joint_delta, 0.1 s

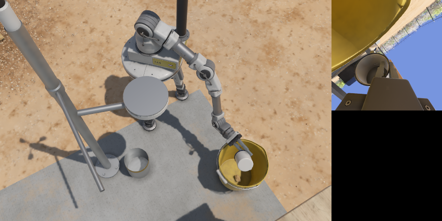R joints -82 114 -27 48 41 -61 -128, 349 634 349, 60 80 -4, -57 46 68, 13. Torso joints 11. Camera 958 376 1936, -42 -14 -90, -27 96 -2

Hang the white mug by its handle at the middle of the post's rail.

R500495499515499482515487
